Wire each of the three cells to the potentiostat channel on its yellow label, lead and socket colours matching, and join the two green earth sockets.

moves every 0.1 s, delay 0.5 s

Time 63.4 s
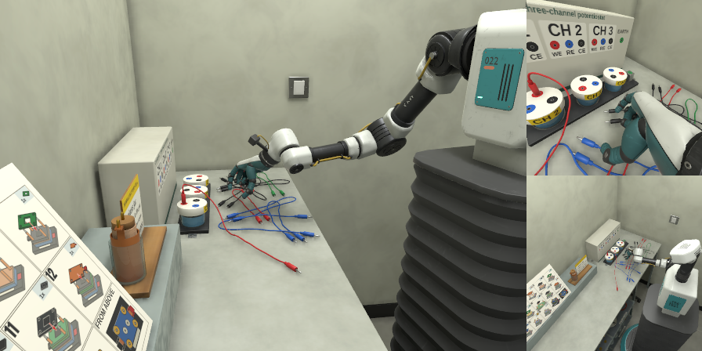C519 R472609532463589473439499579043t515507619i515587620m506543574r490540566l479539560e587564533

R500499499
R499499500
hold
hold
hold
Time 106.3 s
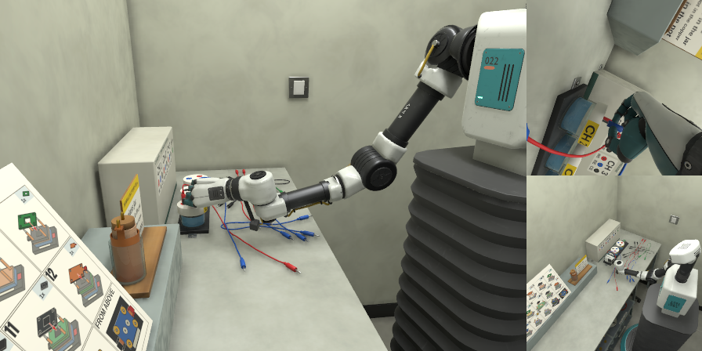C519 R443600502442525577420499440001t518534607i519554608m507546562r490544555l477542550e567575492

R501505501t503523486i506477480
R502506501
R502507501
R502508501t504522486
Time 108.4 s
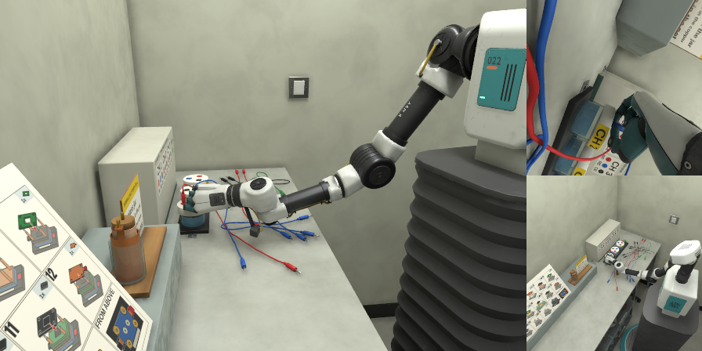C519 R443604502441525577420497440000t515536606i519555608m507546563r490544556l478542551e566574493

R515473480500500502500t502497500i499508498m500498507r500498506l500499503
R515462481500500508500t500489500i498516499m500499507l501498504
R511456487501500514500t498483510i498519512r500500504
R505461495501499515500t497483512i498515512r500500502l501499503
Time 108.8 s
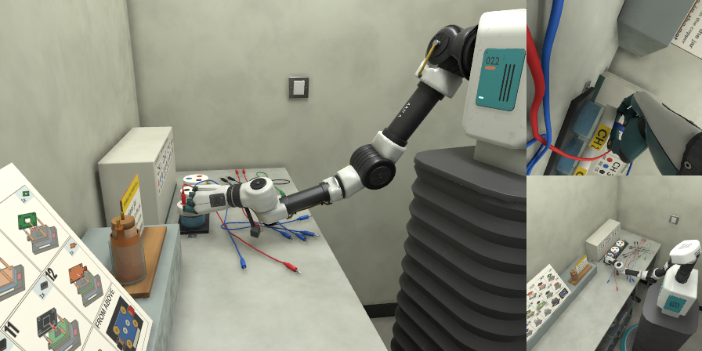C519 R444605502442525577420498440006t515532606i518559609m507546563r490543556l478542551e567575492

R501474501501498512500t498489509m499500501r500500502
R499486501i500503503l500500502
Rt500497501m500500501r500500502
Rt501499501r500499501l500500502
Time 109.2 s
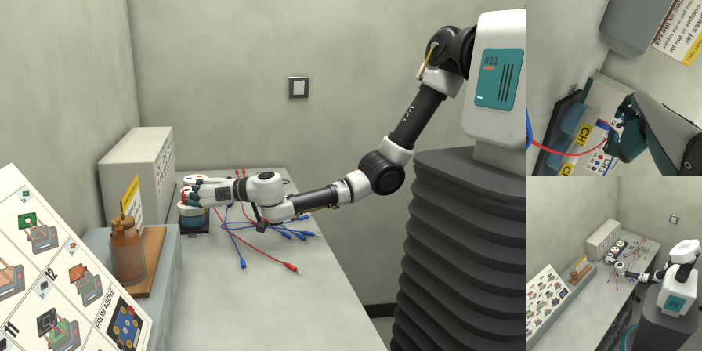C519 R449593495440521577420492440021t517522607i517573608m507543572r490541562l478539556e574578490

Rr500499501
hold
B499497501
B498492502
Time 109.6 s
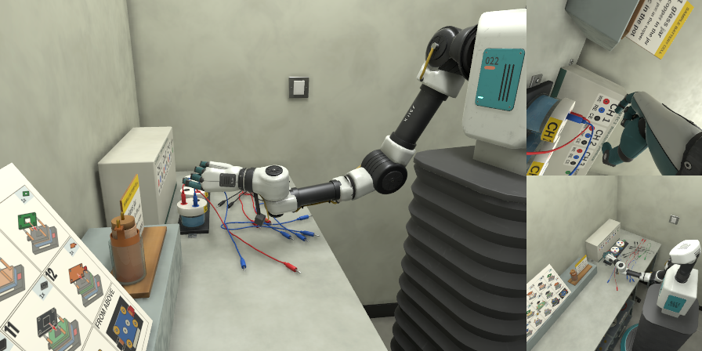C519 R449584495436512576423483438041t514508618i515585619m506543573r490541564l479539558e574578493

B496486504
B494480506
B493475508
B492470509
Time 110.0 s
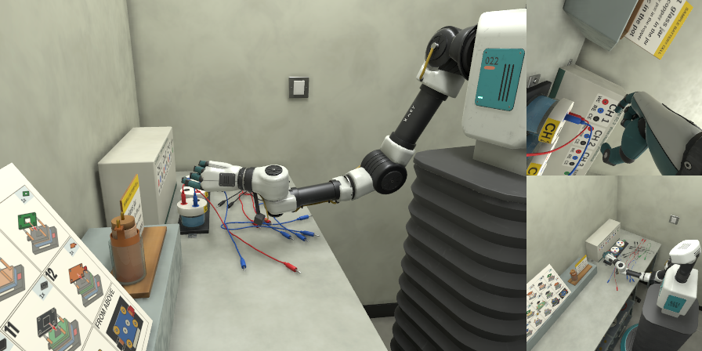C519 R449584495436512576423483438042t515507619i515586621m506543574r490540566l479539560e574578493

B491465510
R501498499 B489461511
B489459512
B488457512
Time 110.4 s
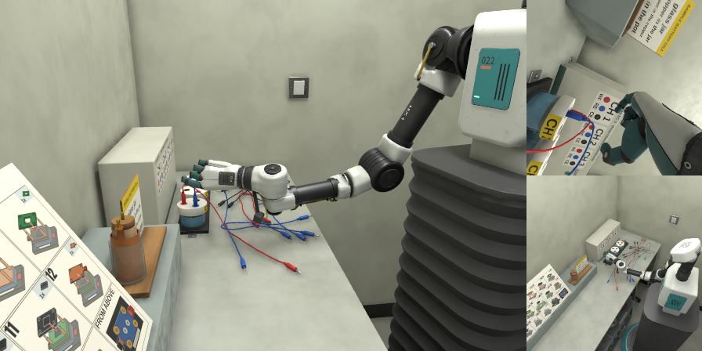C519 R448584498435512575424483437042t515507619i515586621m506543574r490540566l479539560e573578499

B488455513
B488454513
B488454513
B488455513
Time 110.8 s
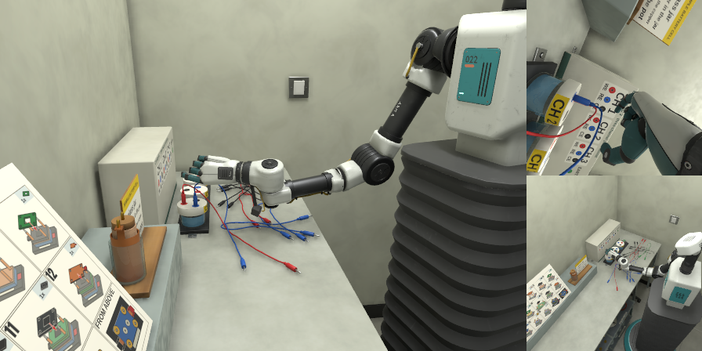C519 R445584508433512573426483435042t515507619i515586621m506543574r490540566l479539560e571578512

B488457513
B489460512
B490463511
B491467510
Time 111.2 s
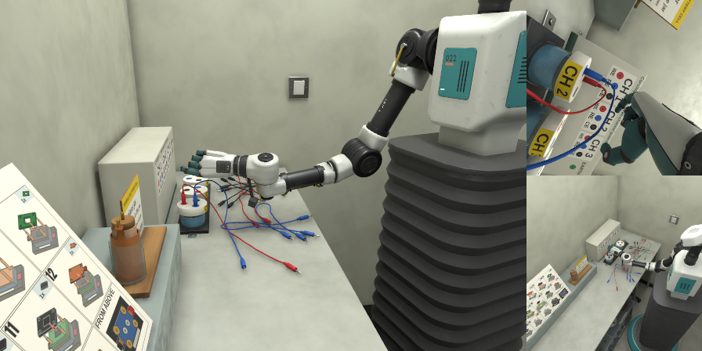C519 R442584521430512571428483432042t515507619i515586621m506543574r490540566l479539560e567578530

B492471508
B493476507
B495481506
B497487504
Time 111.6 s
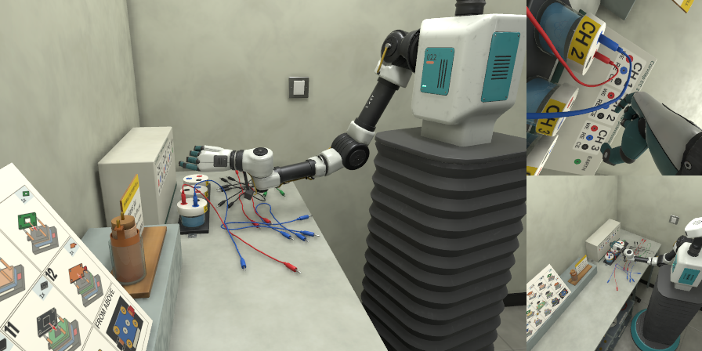C519 R438584534428512568431482430042t515507619i515586621m506543574r490540566l479539560e563578547

B498492502
hold
hold
hold
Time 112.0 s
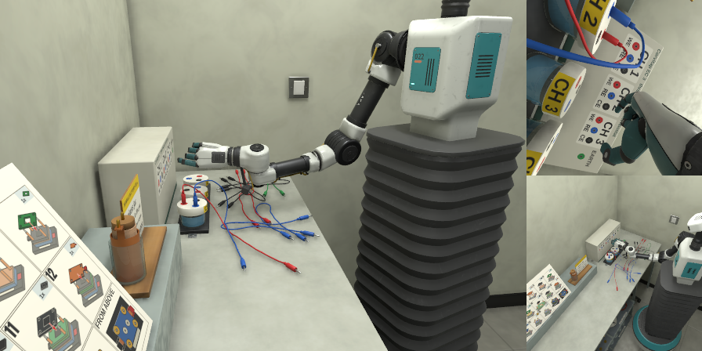C519 R435584543426512566433482428042t515507619i515586621m506543574r490540566l479539560e559578558

hold
hold
R502498502495502501500
R503497502489505502500
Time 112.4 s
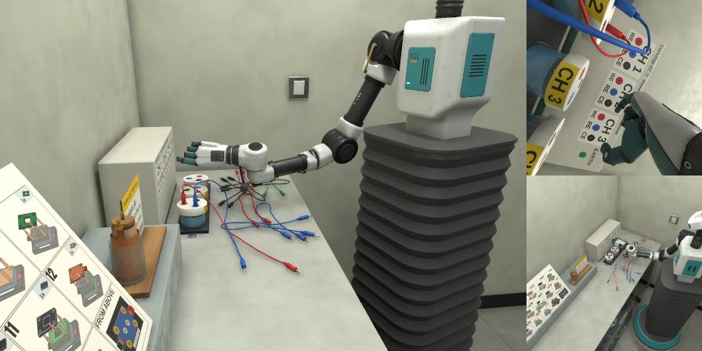C519 R434584545425512566433483427042t515507619i515586621m506543574r490540566l479539560e558578562

R505495504482509503500
R506493508477512505500
R508493512475514506500
R508493514475515507500
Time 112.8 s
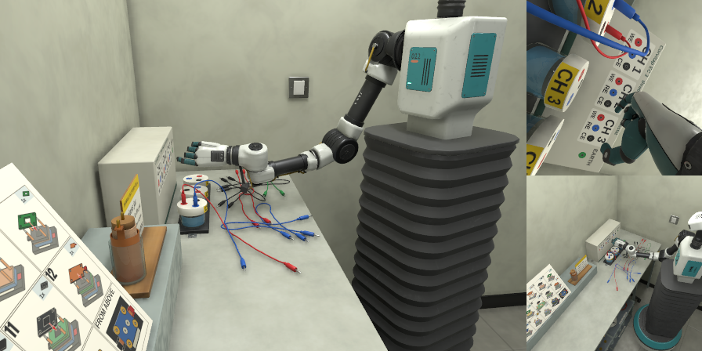C519 R434584545426512566433482428042t515507619i515586621m506543574r490540566l479539560e558578562

R509493515476515508500
R510493517476515508500
R511494518476515509500
R511495518477516509500
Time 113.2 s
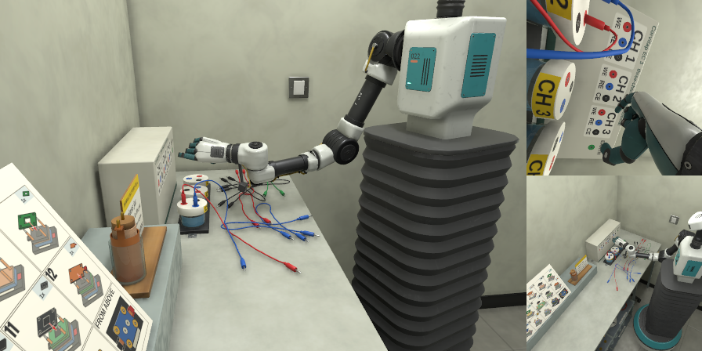C519 R435583547432525569427464442042t515507619i515586621m506543574r490540566l479539560e558578559

R511495519478516509500
R511495520479516510500
R512496520479517511500
R512498520479517511500
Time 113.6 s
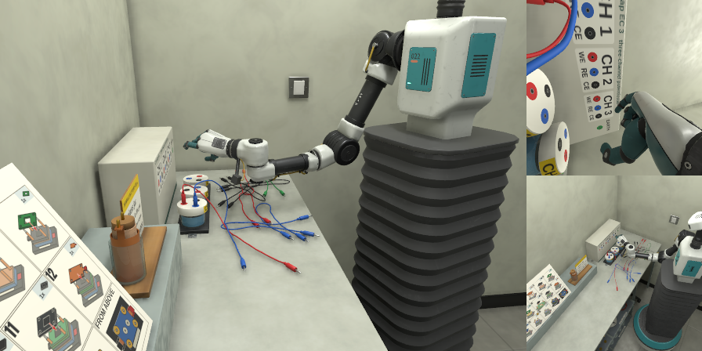C519 R439582554444544570423441476042t515507619i515586621m506543574r490540566l479539560e558578558

R513498521480518511500
R514499522481518512500
R514499521481518512500
R514501522481519513500
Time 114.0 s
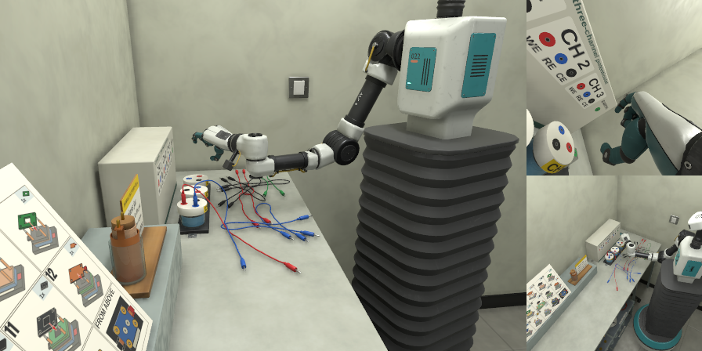C519 R444581562452559564432429514042t515507619i515586621m506543574r490540566l479539560e558578558

R514501522482520513500
R515503522483520513500
R515504522484521512500
R516505523485522512500
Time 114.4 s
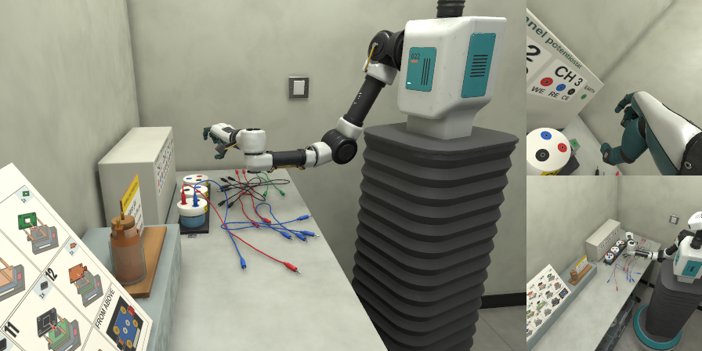C519 R449582572456571555455429555042t515507619i515586621m506543574r490540566l479539560e556577559

R516506523486522512500
R516507523486523512500
R516509523487523511500
R516512523487524511500
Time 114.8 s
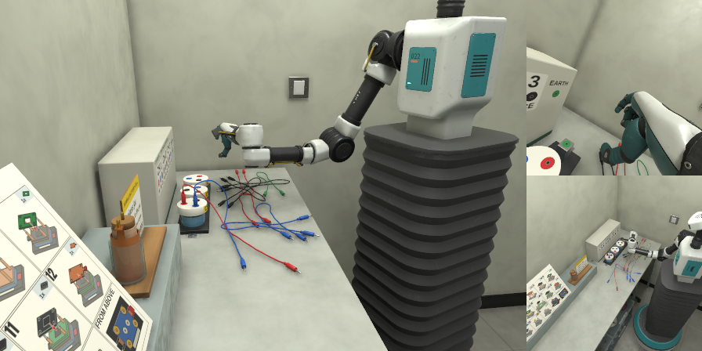C519 R454583580456576549483440578042t515507619i515586621m506543574r490540566l479539560e555577562

R516515523487524510500
R516518523487525509500
R515523521486525507500
R513528518485524505500
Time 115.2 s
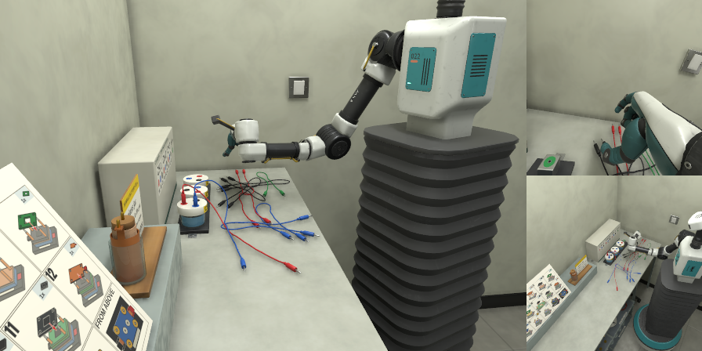C519 R461587590458578546519458589042t515507619i515586621m506543574r490540566l479539560e552575566

R509534512486519504500
R505537506489513502500
R503530502493507501500
R502518499
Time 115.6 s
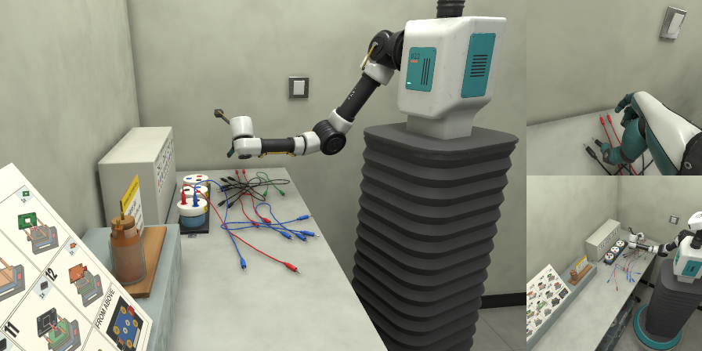C519 R467594600461581545554480582042t515507619i515586621m506543574r490540566l479539560e549572571

R501507498
hold
hold
hold
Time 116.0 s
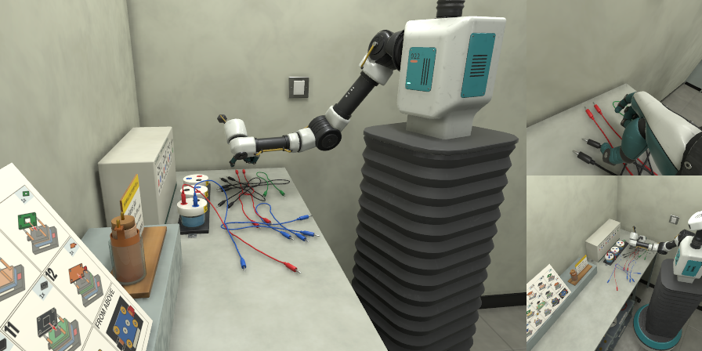C519 R471610606469587538576499564042t515507619i515586621m506543574r490540566l479539560e546570574

hold
R496503505
R492508511500499500500
R490510513
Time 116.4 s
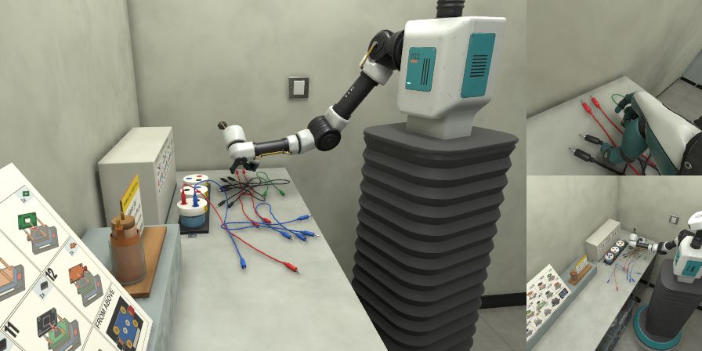C519 R471614605469587537577500564042t515507619i515586621m506543574r490540566l479539560e546570573

R491510511500499500500
R494511507500499500500
R496511504
R499510501
R501506501
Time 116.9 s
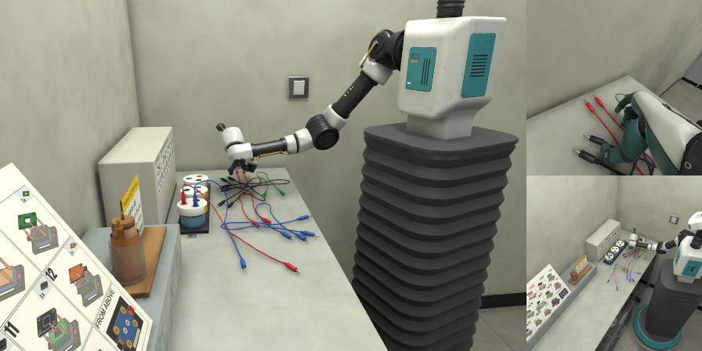C519 R468617609469588537576500565042t515507619i515586621m506543574r490540566l479539560e543568573

R506502504
R510501508
R513501511i499502500
R514501511t499500500i499504500
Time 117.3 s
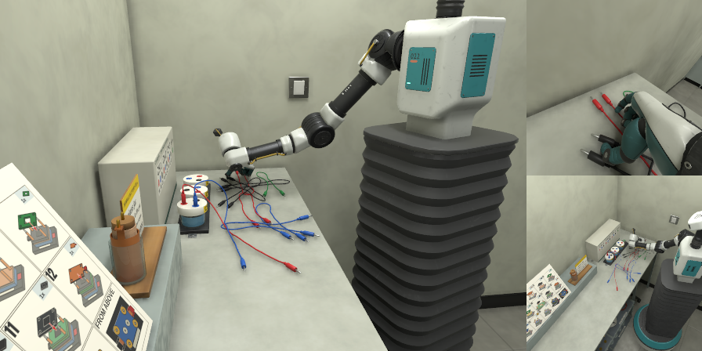C519 R466622611469588537576500565042t515507619i515586621m506543574r490540566l479539560e541567571

R515501510
R514501510i499505500
R510501506i498505500
R505499502i499506500
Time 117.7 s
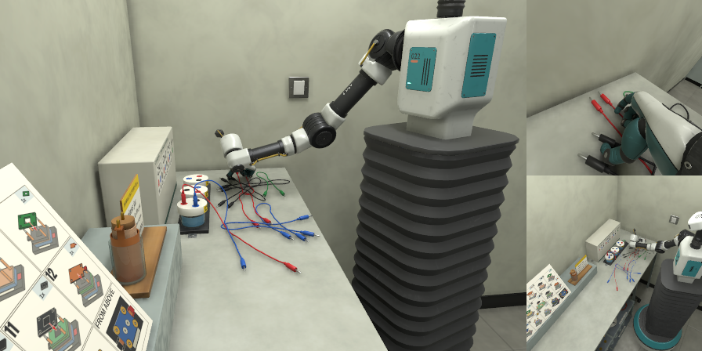C519 R468623614468587537576500565041t516507619i516584620m506543574r490540566l479539560e543568574

R502493498i499506500
R501487494i499505500
R500483490i499500500
R500484486t500502498i500493494
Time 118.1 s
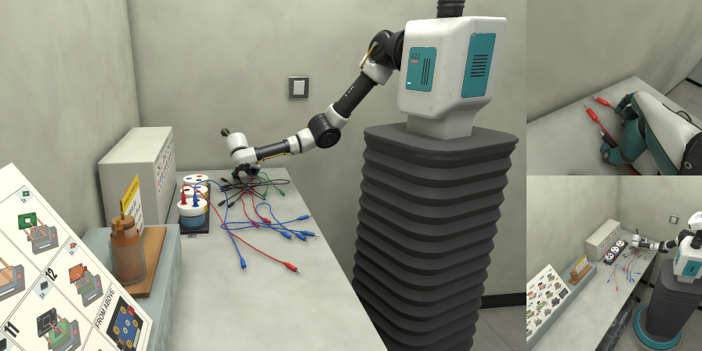C519 R473623617468587537576500565042t515507619i515585620m506543574r490540566l479539560e547569579

R500487482t501512488i502485487
R500491481t502512488i503487489
R500495485t502510491i502489494
R501498491t501507497i501491499
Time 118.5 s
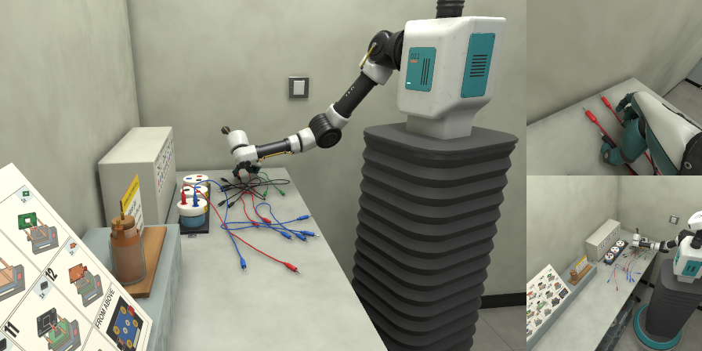C519 R473620616468588537576500565045t515507619i514590620m506543574r490540566l479539560e548569580

R501499496t500504499i500495500
Ri500496500
Ri500498500
Rt500502500
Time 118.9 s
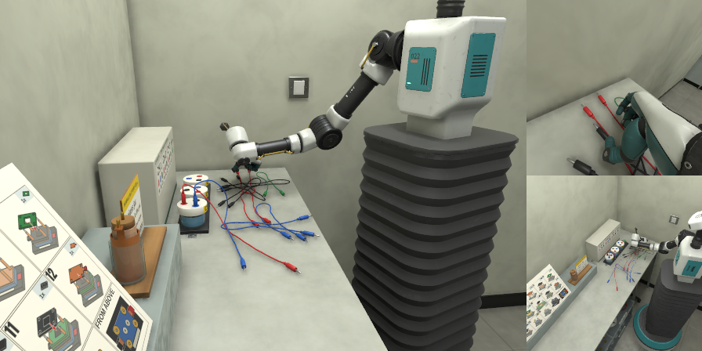C519 R473615609468588537576500565024t516519608i517574608m506543574r490540566l479539560e548570577

Rt501504500
Rt500501499i500498499
Rt501504498i501494497m500500498r500500498l500500498
Rt500501499i500498499m500501500r499500500l500500499
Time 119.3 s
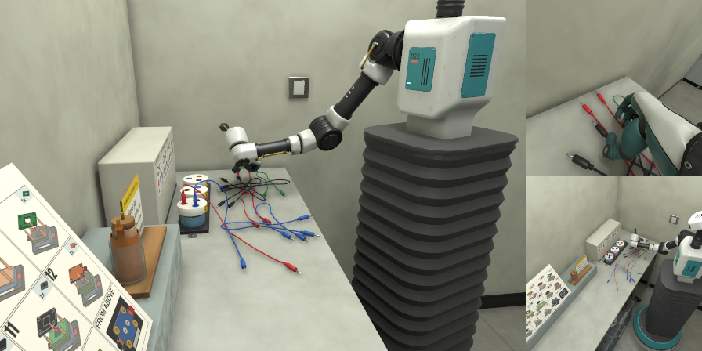C519 R473616608468588537576500565017t516523607i517568608m506543574r490540566l479539560e548570576

Rt501504499i501497499m500500498r500500499l500500498
Rt500500501i499503502m500500501r500500501l500500501
R501495499r500500501
R501489499i499503501
R501479498501498500500
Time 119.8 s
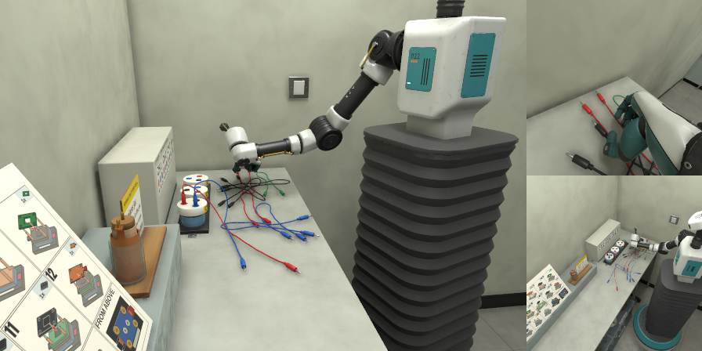C519 R473616608468588537576500565011t517527605i518563606m507543573r490540565l478539559e548570576

R501466497502494501500
R501462492502486501500t499490501i499512500
R502467485501478499500t497483509i498518511
R502476478499473498500t497482513i498515511
R500482474498472497500t498488510
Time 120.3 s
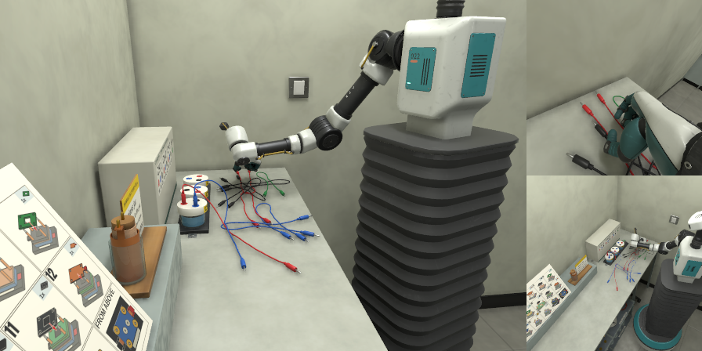C519 R473613608468588537576500566012t517528606i517566608m507543574r490540566l478539559e548570577

R499488472497472496500t498495505i500504503
R499491471496471496500t500498501
R499494471496471497500
R499494471497471497500t502499500
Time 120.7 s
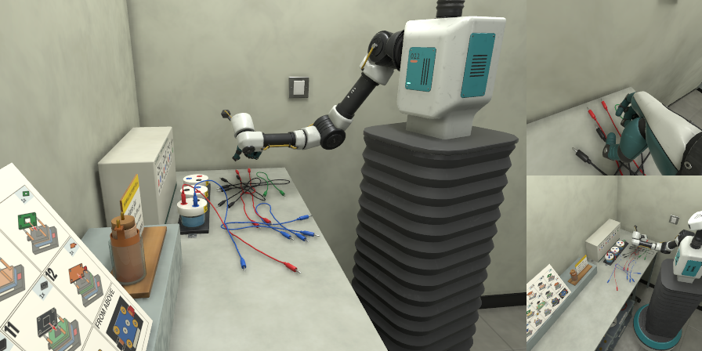C519 R472601604462587532562499578026t516519609i516577611m507543574r490540566l478539560e553571582

R500496470498471497500
R500497470498471498500
R500498470498471499500
R500498469499471500500
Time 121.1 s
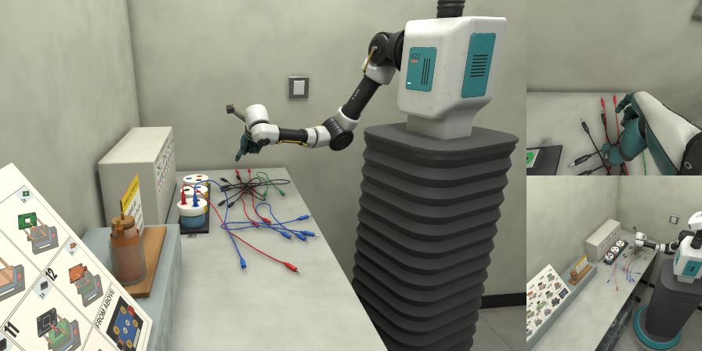C519 R472596592458590511526500597042t513507619i515587620m507543574r490540566l478539560e560573585

R501500469499471500500
R502501469499471501500
R501502470499471502500
R501504470500472503500
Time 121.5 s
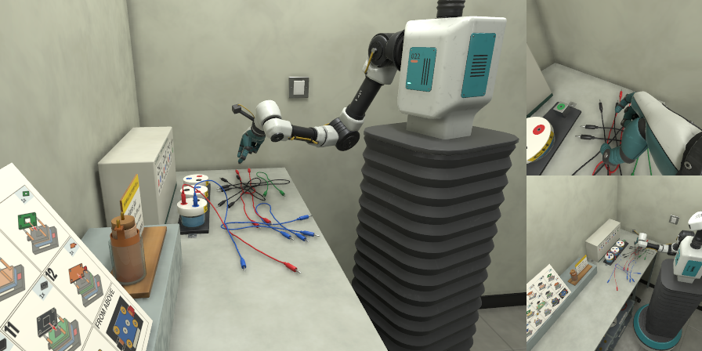C519 R472595580461592490484504599044t515506619i515587620m507543574r490540566l478539560e566574588

R501508470499472504500
R502513470498471505500
R501522476497475504500
R500534484497481504500
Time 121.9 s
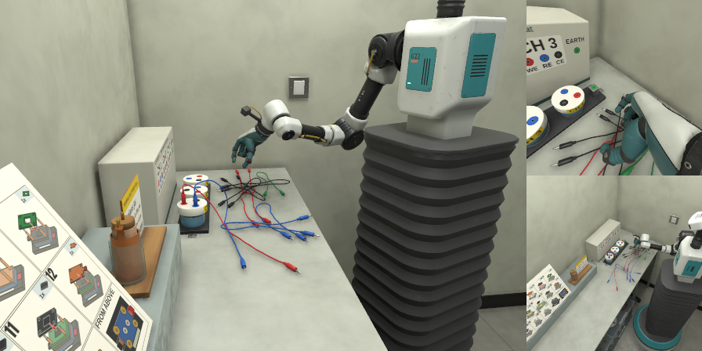C519 R472595566469591474445505583044t516506619i515587620m507543574r490540566l478539560e571574591

R500536491497488502500
R501527497498495501500
R501514499
R501505500500500500500
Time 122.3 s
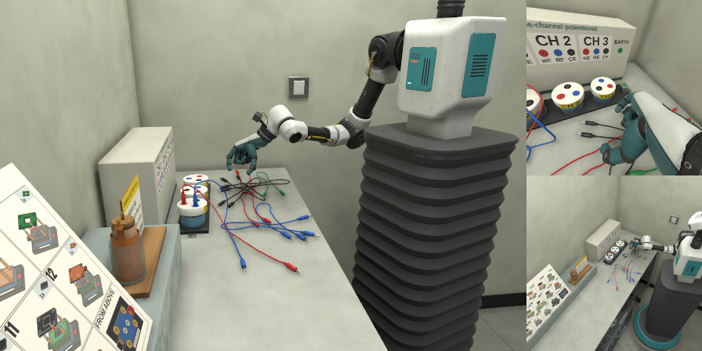C519 R473599554477590462416502554044t516506619i515587620m507543574r490540566l478539560e576573594

R500500499
hold
hold
hold
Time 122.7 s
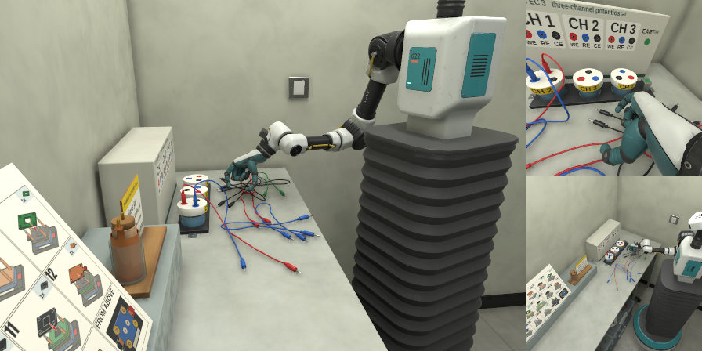C519 R473612549483587455407500536044t516506619i515587620m507543574r490540566l478539560e580575592

hold
hold
R499500499
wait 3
R498504491500502500500
R497509483500503500500
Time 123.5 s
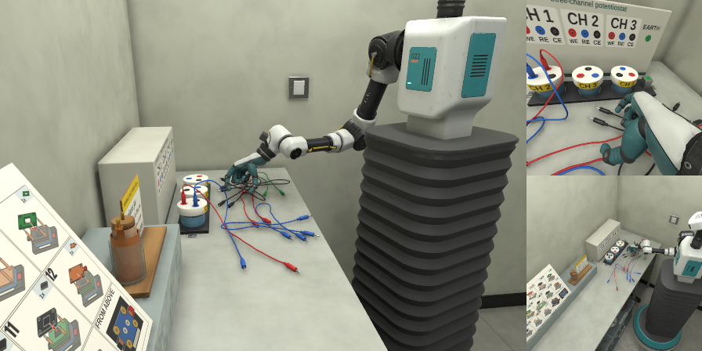C519 R473613549483587455407500536044t516506619i515587620m507543574r490540566l478539560e580575592

R496511479500503500500
R497511482500503500500
R497512486500503501500
R498512490
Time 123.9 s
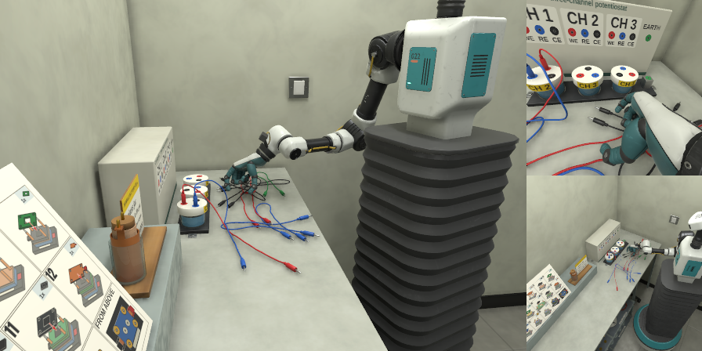C519 R473613549483587455407500536044t516506619i515587620m507543574r490540566l478539560e580575592

R500511495
R501507497
R506503496
R512501494
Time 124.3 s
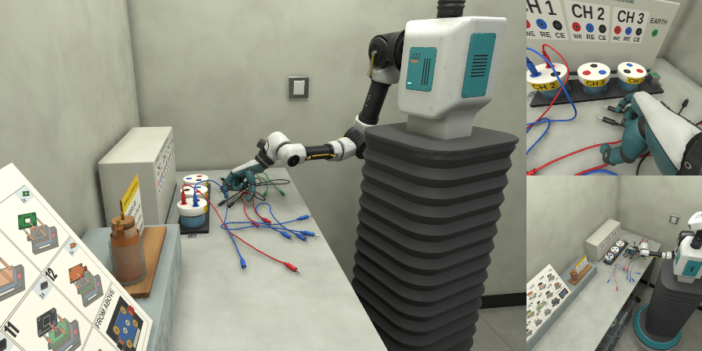C519 R471618542481587455408501540044t516506619i515587620m507543574r490540566l478539560e580580580

R516500493t499500500
R517500492t498500500
R516500492
R516500492
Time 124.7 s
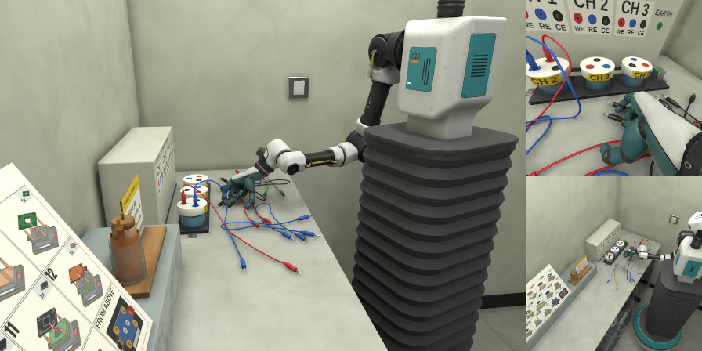C519 R471623540479587455409500542043t516507619i515587620m507543574r490540566l478539560e581582574

R516501493t498498500
R516500493
R511500495
Rt498497500
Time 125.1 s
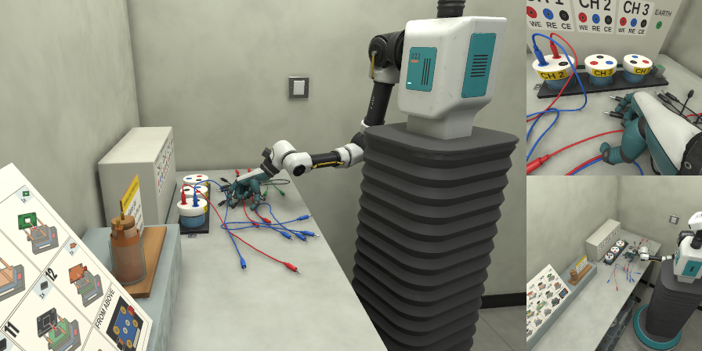C519 R476623537479587455409500542042t516508619i515587620m507543574r490540566l478539560e586582573

R500493501t498497500
R498487504
R496483508t500499500
R496485512t501503498i500495494
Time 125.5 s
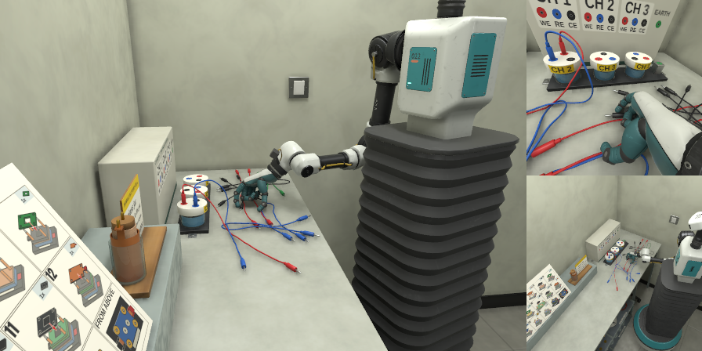C519 R482623535479587455409500542042t516508619i515587620m507543574r490540566l478539560e591583571

R495488515t502513488i501488487
R495492516t502513488i501489489
R496496512t501510491i501491494
R498498507t501507497i501494499
